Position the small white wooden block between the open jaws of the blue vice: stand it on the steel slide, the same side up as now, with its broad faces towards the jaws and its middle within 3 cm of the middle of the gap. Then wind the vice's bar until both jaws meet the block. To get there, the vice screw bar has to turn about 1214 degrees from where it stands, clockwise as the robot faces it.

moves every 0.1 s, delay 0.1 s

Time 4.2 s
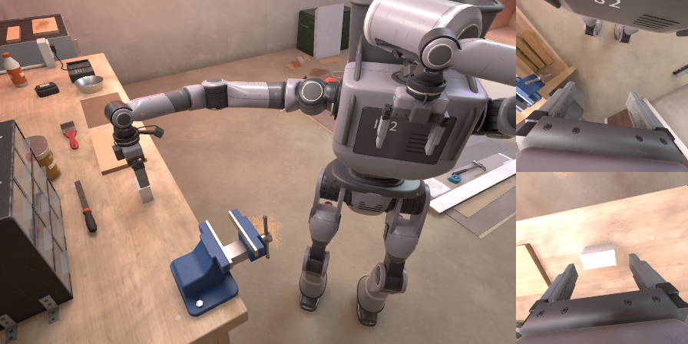C540 R403658438500600500549500413094e463610477 L578603395500600499597500474094e646561376

R496523500e499503498
R499522500e499502499
R501520501
R501519502500500499500
R501518502e501508499
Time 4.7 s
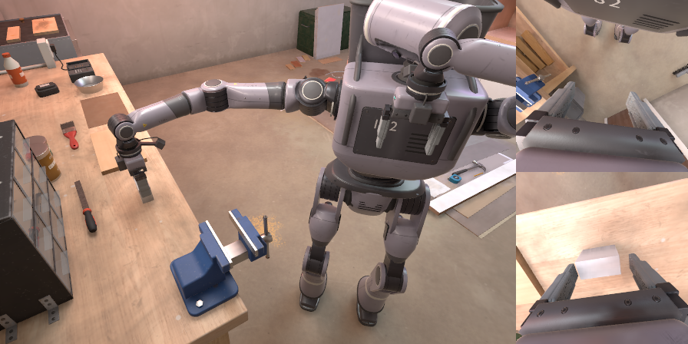C540 R402668438499600500549500413094e463611477 L578603395500600499597500474094e646561376

R501513501e500508499
R501506501e501503502
Re500499501
R500499500500501500460
R499499500500501500460
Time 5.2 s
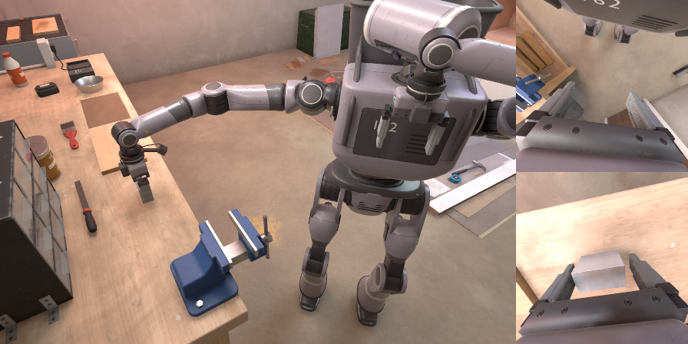C540 R402673439500600500549500413094e463613476 L578603395500600499597500474094e646561377

R500500500500500500460
hold
R500500500500500500460
R500500500500500500490
R500500500500500500490
R500500500500500500490
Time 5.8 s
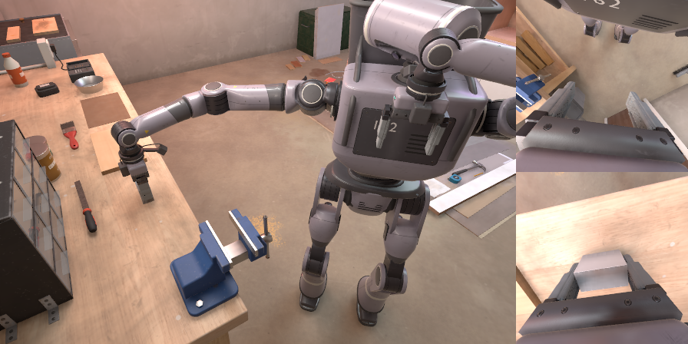C540 R402673439500600500549500413076e463613476 L578603395500600499597500474094e646561377

hold
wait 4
R501484497
R504468494500499500500
R513460488
R522460481
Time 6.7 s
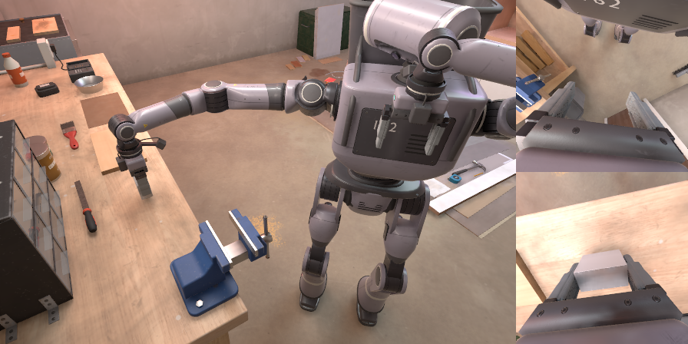C540 R404665437500600500549500413076e463612477 L578603395500600499597500474094e646561377

R527460476
R529460475500500500500
R532464473
R534468471500500500500
R536474469
